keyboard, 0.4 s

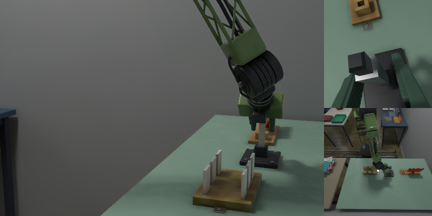R 285 275 1166, 24 71 67, 94 0 -34, 40. Base. Camera 365, 0 18 98, 100 0 0

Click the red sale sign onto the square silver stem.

> r50 w2
